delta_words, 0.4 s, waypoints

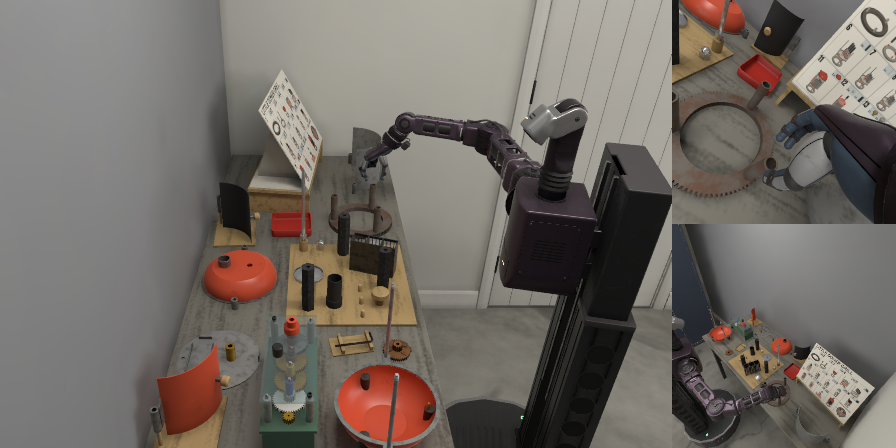R 145 851 1678, 3 100 -6, -100 4 1, 37, tips 13 14 105, 20 64 105, 5 63 105, -9 34 55, -18 33 50. Base. Camera 983, 1 52 85, 100 -3 0

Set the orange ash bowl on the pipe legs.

R right 6 up 17 near 123 tipnear 15 cw 16 tipright 12 close 1t500500500i500500500m500500500r500500500l500500500
